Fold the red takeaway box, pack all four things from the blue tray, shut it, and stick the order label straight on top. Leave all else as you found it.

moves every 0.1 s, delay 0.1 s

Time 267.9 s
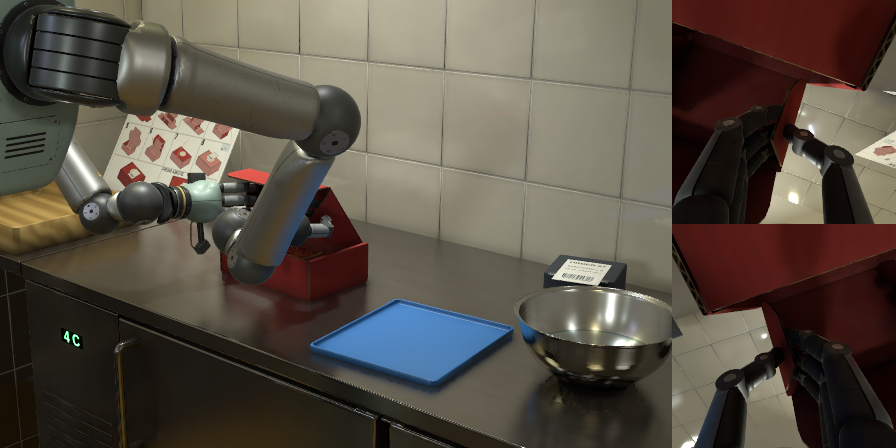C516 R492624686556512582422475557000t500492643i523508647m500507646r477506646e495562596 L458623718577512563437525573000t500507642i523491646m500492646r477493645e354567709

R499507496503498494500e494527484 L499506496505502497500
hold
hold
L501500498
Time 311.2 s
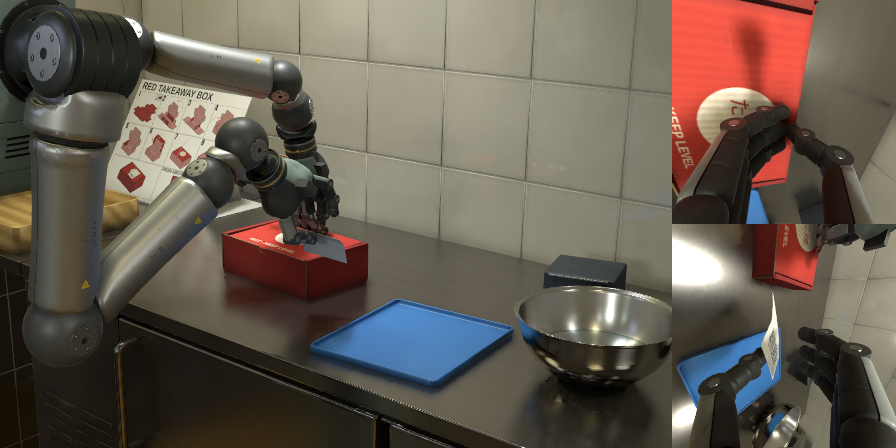C516 R491612642542568560534426559033t500473645i523525647m500524646r477525647e412621554 L490634717518597514568478570000t500510644i523497645m500495645r477497646e411545672

R498498501i500499500m500499500r500499500e507501497
R495496505501501499500t500504500i500498500r500498500e534502476 L496498500
R491496509501502499500t500507498i500496499m500497499r500497499e565500456 L496494501500501500500
R488498509501502499500t500508498i500496499m500497499r500496499e583491454 L496490501
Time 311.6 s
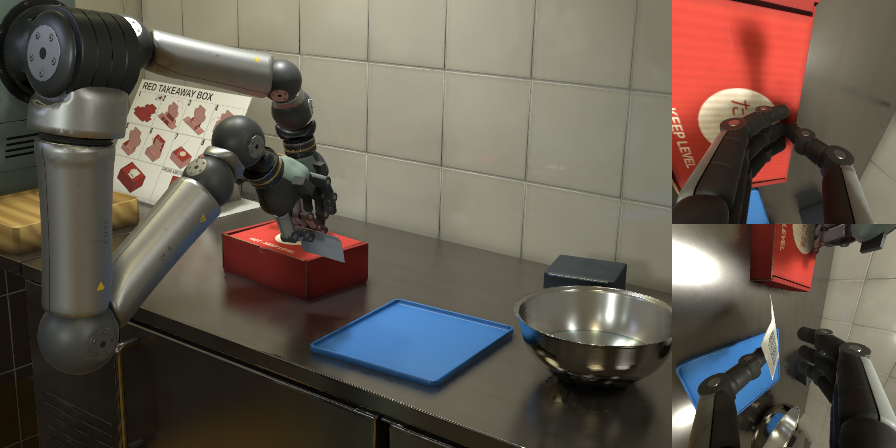C516 R489611644544567560534426558032t500474645i523523647m500524646r477524647e418622549 L490634717518597513568478570000t500510644i523496646m500494646r477497646e411544672

R487498510501502499500t500499500i500501500m500500501r500501500e583481467 L496489500t500497499i500501500m500502500r500501500e497493506
R486498510501502499500t500497501i500501501m500501501r500500501e580472481 L495489500500501499500t500493497i500503499m500504499r500503499e497494505
R483498514501503499500m500500501e584461498 L492490504t500491496i500504498m500505498r500504498e494493510
R480499519502504499500t500498501e578458517 L489490507499501499500t500493497i500502499r500503499e491490514
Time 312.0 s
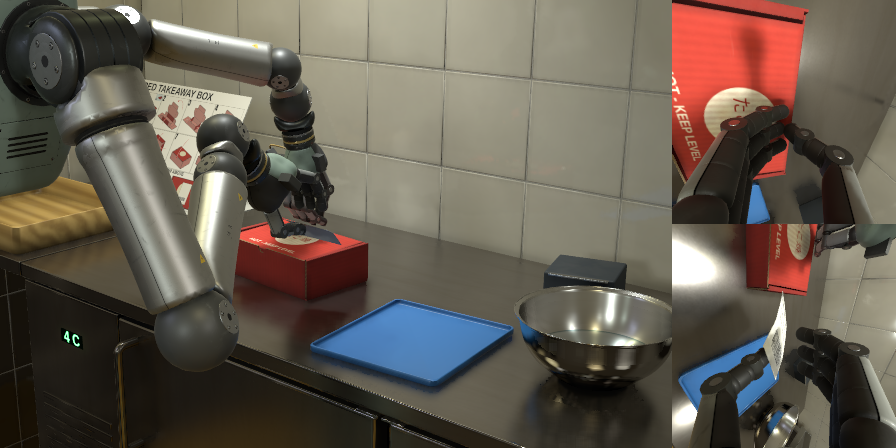C516 R485610648547565559535425556029t500477644i523523647m500523647r477523647e458613532 L490629717519597513569477569000t500508643i523497645m500494647r477498645e409540676

R480499521502505499500i500499500 L485491511498500499500t500500501i500498501m500501499r500498501e487489519
R479498525502506499500t500503499i500497499m500498499r500498499 L478491518497500499500
R479497528501506498500t500507498i500496499m500497499r500496499 L470491524497501499500t500501500i500497501
R481497530500507498500t500510497i500495498m500495498r500495498 L463492531497501498500
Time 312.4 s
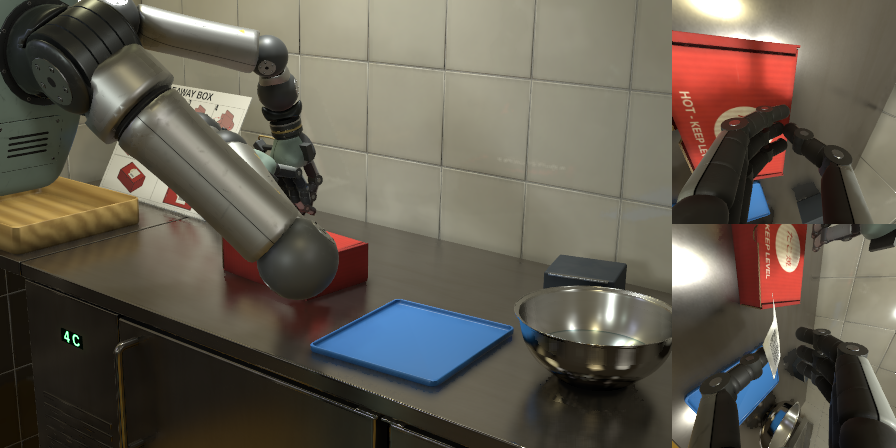C516 R478610657555562556537422550027t500476645i523521647m500522646r477522647e487594545 L483626724520597511569478569000t500508644i523496646m500493647r477498646e402534685

R484498532499507498500t500505498i500498499m500498499r500498499 L463495532496500498500t500499499
R487498535498507498500t500505498i500497499m500497499r500498499 L476497520t500497499i500501500m500503499r500501500
R490497538498508498500t500500501i500500501m500500501r500500501 L492499505t500493497i500503499m500505498r500503499
R493497538498508498500t500502500i500499500m500499500r500499500 Lt500491496i500504498m500506497r500504498
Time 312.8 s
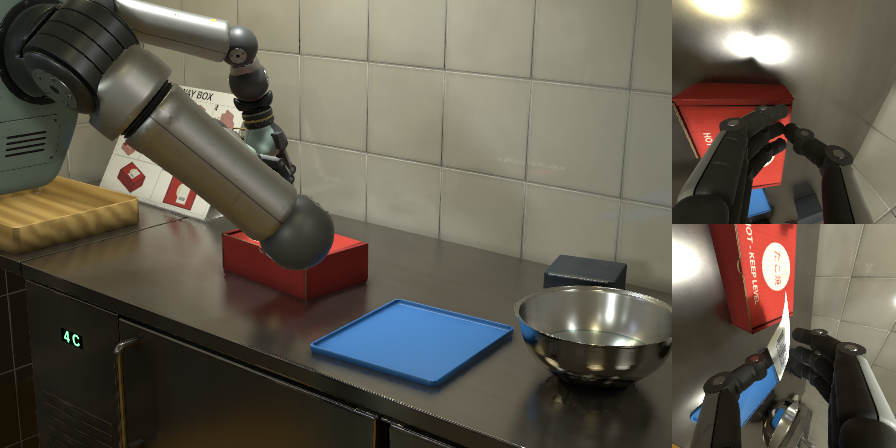C516 R472609672563561548540422548017t500483642i523518645m500518645r477518645e487594569 L471624735523597507569479569000t500508643i523496646m500493647r477498646e390531698

R495497538499507498500t500499500i500501500m500501500r500501500 Lt500498500i500499500m500503499r500500499
R496498537499507498500t500502499i500499499m500499499r500499499 Lt500501501m500502500r500498501
R496498536498508497500t500499500i500501500m500501500r500501500
R497498531498508497500t500502500i500499500m500499500r500499500 Lm500503499
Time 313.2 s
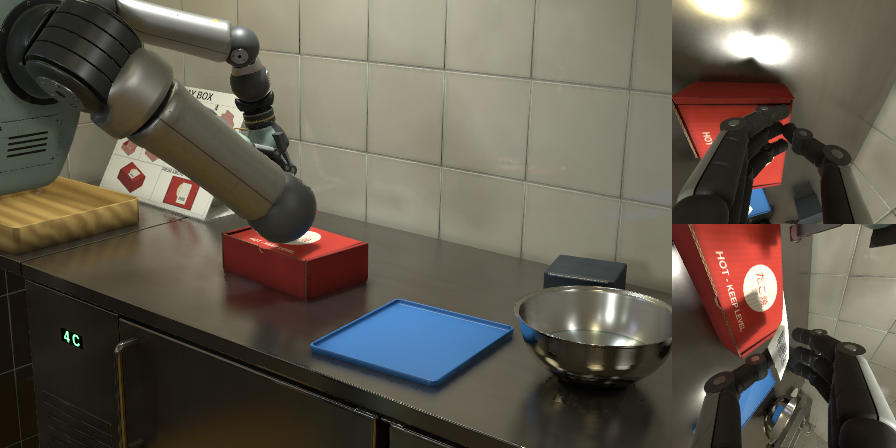C516 R470609689570560539543421545016t500484642i523518645m500518645r477518645e480591591 L472624735522597507569479569000t500507644i523496645m500492647r477499645e390531697

R499498526499507498500t500499501i500501501m500501501r500501501 L498499499
R500501520499505499500t500501500i500499500m500499500r500499500
R501504517499503499500t500498500i500501500m500501500r500501500 Lm500503499
R501508515499502498500t500501499i500499499m500499499r500499499
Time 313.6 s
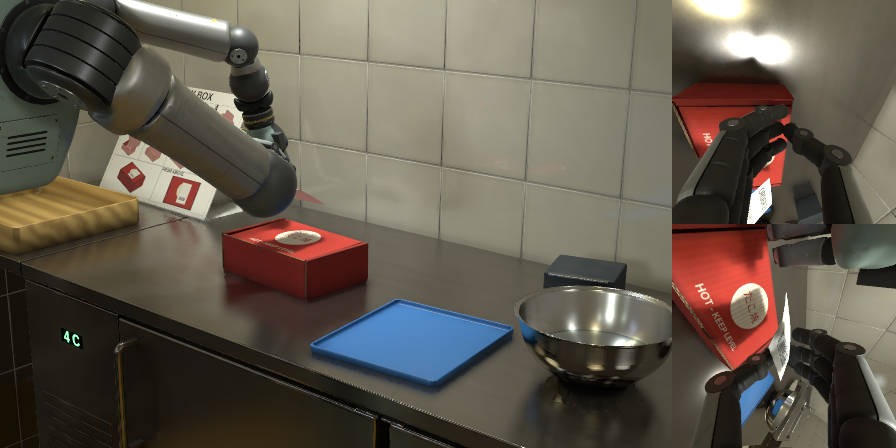C516 R470609700575559530544421543016t500484643i523518646m500518646r477518646e473586605 L471624735522597507569479569000t500508644i523495645m500493647r477498646e390531698

R501512513499502498500t500499500i500501500m500501500r500501500 Lt500499500
R501514511499502499500t500502500i500499500m500499500r500499500
R501514508498502499500t500502499i500499500r500499500 Lm500503499
R501508504t500504499i500496500m500496500r500496500
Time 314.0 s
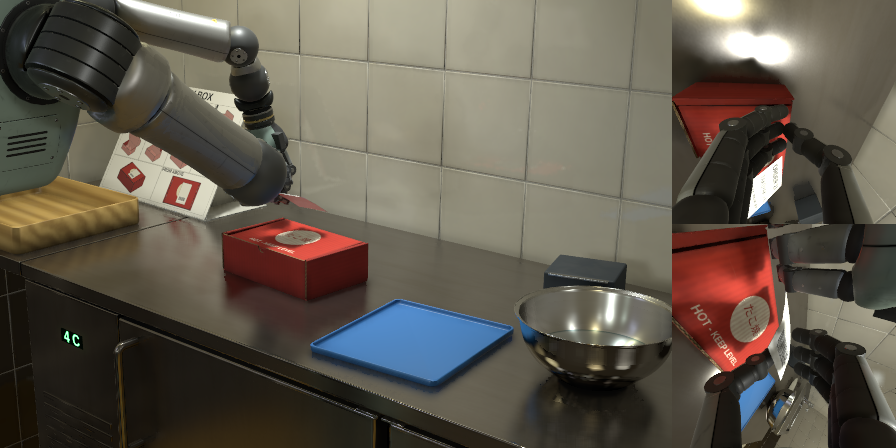C516 R470615706578557526544421543016t500484642i523518645m500518645r477518645e469583611 L471624735522597507569479569000t500508644i523495645m500493647r477498646e390531698

Rt500504499 Lt500498499
Rr500497500
Rt500504500i500497500m500497500r500497500
Rm500497500r500497500 Lm500504499
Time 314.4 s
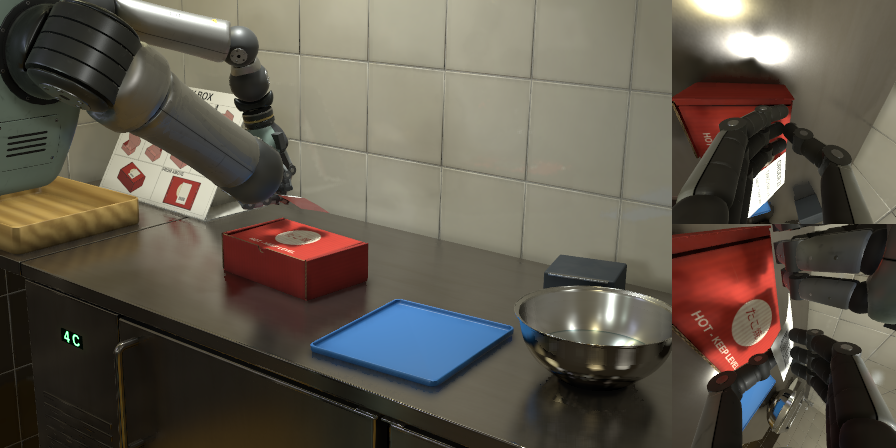C516 R471616707578557525544421543009t500488641i523514645m500515645r477514645e467583612 L471624735522597507569479569000t500508644i523495645m500493647r477498646e390531698

Rt500503500i500497500
Rt500493503i500503501m500502501r500503501
Rt500492504i500503501r500503501
Rt500491504
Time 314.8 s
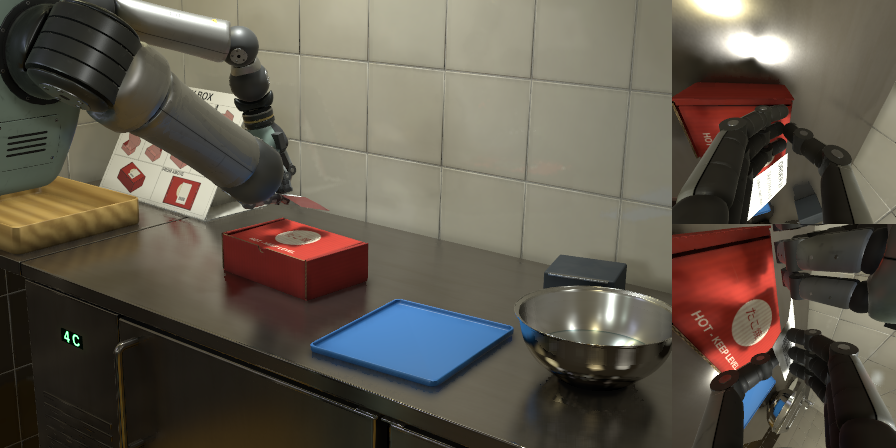C516 R471616707578557525544421543007t500488643i523513646m500513646r477513646e467583612 L471624735522597507569479569000t500508644i523495645m500493647r477498646e390531698

Rt500493503
Rt500495502
hold
Rt500499500
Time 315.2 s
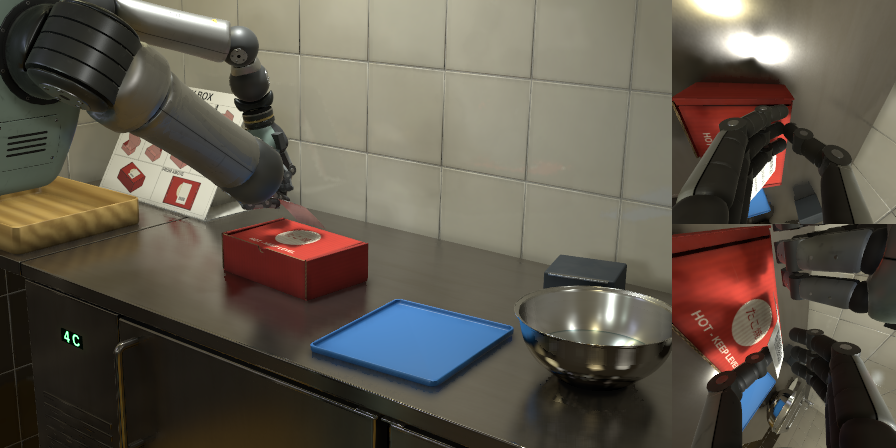C516 R471616707578557525544421543017t500480646i523515646m500515646r477515646e467583612 L471624735522597507569479569000t500508644i523495645m500493647r477498646e390531698

hold
Rt500501499
Rt500502499
R501504498t500502499
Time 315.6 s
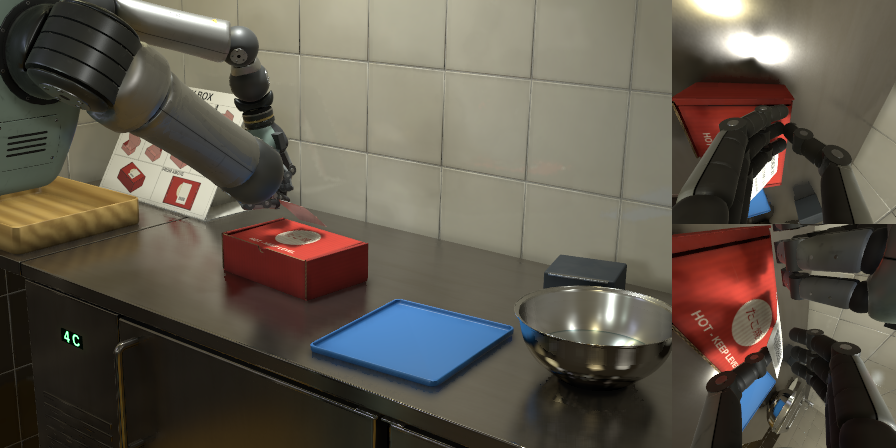C516 R471616707578557525544421543017t500480646i523515646m500515646r477515646e467583612 L471624735522597507569479569000t500508644i523495645m500493647r477498646e390531698

R502508498t500502499
R502510498t500502499
R501510498t500502499
R500509498t500502499
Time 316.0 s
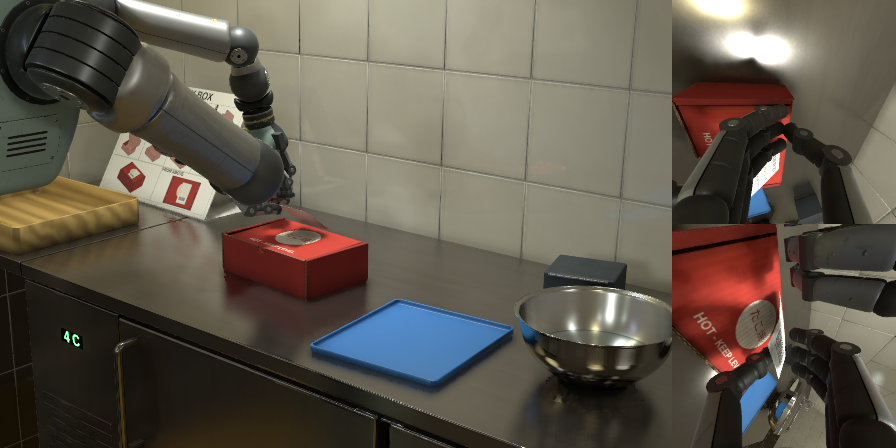C516 R471620706578557525544421543015t500482645i523515646m500515646r477515646e468583612 L471624735522597507569479569000t500508644i523495645m500493647r477498646e390531698

R499508498t500502500
R498508497
R497508496
R496507495500500501500
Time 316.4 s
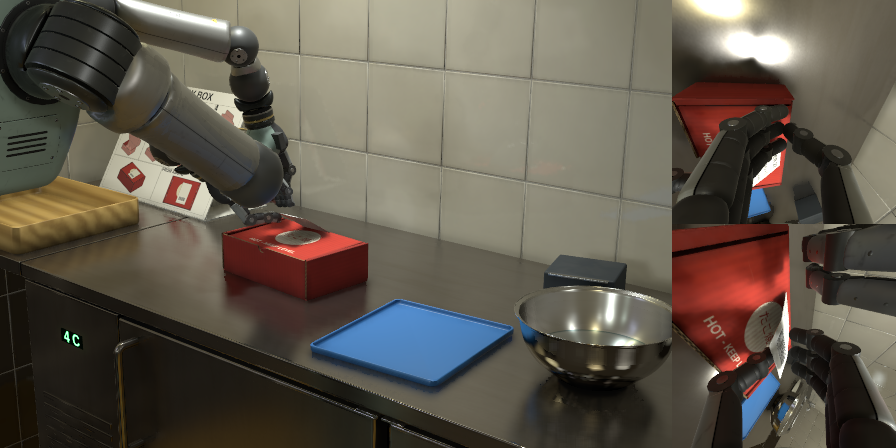C516 R471624706578557525544421543014t500484645i523515646m500515646r477515646e467584611 L471624735522597507569479569000t500508644i523495645m500493647r477498646e390531698

R495507494 L500499497
R495507495 L507500490501500501500
R496506496 L514501482502500501500
R497505496 L517502478502500501500
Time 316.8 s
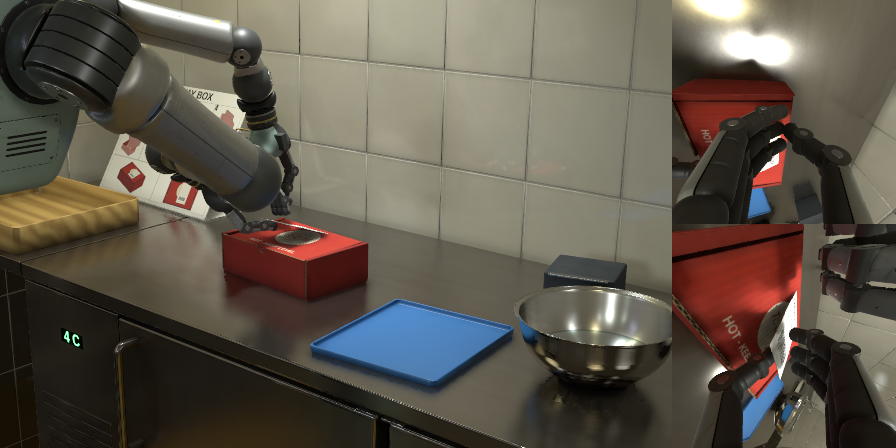C516 R469628704578558525544422543013t500484645i523515646m500515646r477515646e467585610 L474624732522597508569479569000t500508644i523495645m500493647r477498646e391531696

R497505495 L517502479502500501500
R497505496499500501500 L515502481501500502500
R497505496t500499500 L514503482501500502500
R498503498500500500500 L513504482
